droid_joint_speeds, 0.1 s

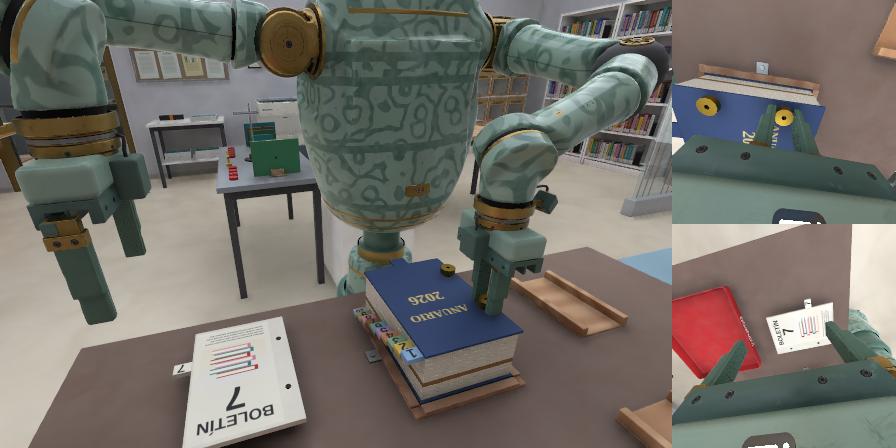R joints -2 98 -4 107 -113 93 83, 363 -500 230, -1 0 -100, -100 9 1, 110. L joints 85 -1 -105 80 107 -88 11, 418 -60 106, 0 0 -100, 99 -15 0, 23. Torso joints 381. Base. Camera 713 -401 403, -86 33 -40, 37 93 -3

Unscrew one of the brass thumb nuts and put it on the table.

[-0.03, 0.00, 0.03, 0.00, 0.00, 0.00, 0.00, 0.00, 0.18, -0.09, -0.24, -0.02, 0.14, 0.25, 1.99, 0.86, 0.000, 0.000, 0.000, 0.00]
